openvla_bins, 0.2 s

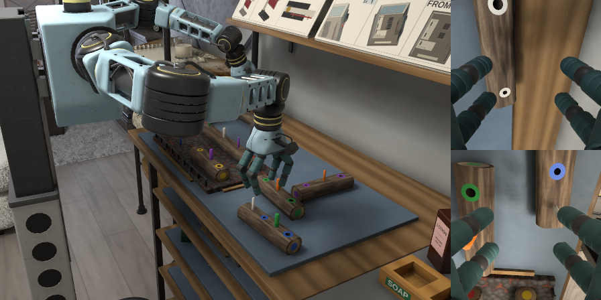R 88 71 970, 0 91 42, -83 23 -50, 52, tips 18 -34 131, 19 34 131, -19 34 131, -19 -34 131. L 95 -191 1509, 38 73 56, 77 -59 26, 56, tips 19 37 131, 19 -36 131, -19 -36 131, -19 36 131. Base. Camera 572, 1 -91 -41

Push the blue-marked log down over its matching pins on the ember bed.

130 133 121 127 127 128 132 128 125 129 128 131 129 128 131 129 128 126 128 128 128 128 128 128 128 129 128 128 128 128 128 128 128 128 128 128 128 128 128 128 128
